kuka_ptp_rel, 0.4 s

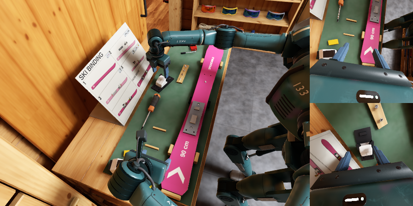R joints 84 8 -69 40 -113 102 137, 621 -147 82, -3 -10 -99, -95 33 0, 67. L joints 90 69 -81 86 -54 89 -73, 463 318 169, -2 -61 -79, -100 4 0, 72. Torso joints 358. Base. Camera 338 536 745, 28 -57 -77, -93 -36 -7

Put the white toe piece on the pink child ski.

R: PTP_REL {A1 0.48, A2 -3.02, A3 -0.18, A4 -1.83, A5 0.08, A6 0.32, A7 2.11}
L: PTP_REL {A1 0.03, A2 -0.03, A3 0.00, A4 0.04, A5 -0.03, A6 -0.01, A7 0.08}
